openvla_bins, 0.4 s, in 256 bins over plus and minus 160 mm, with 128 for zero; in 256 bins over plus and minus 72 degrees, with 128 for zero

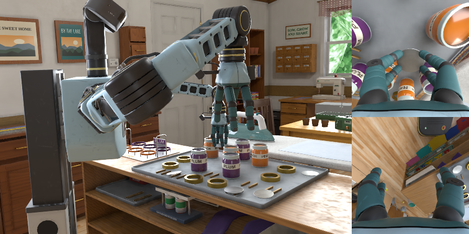R 131 8 826, 4 99 14, -16 -13 98, 112, tips 19 -66 131, 19 66 131, -19 66 131, -19 -66 131. L 196 114 1595, 4 99 15, 36 -15 92, 31, tips 19 24 131, 19 -23 132, -19 -28 131, -19 29 131. Base. Camera 445, -4 -99 -14

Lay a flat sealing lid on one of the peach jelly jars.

128 128 128 128 128 128 255 128 128 128 128 128 128 128 128 128 128 128 128 119 84 176 125 55 117 35 128 128 128 128 128 128 128 128 128 128 128 128 128 128 128
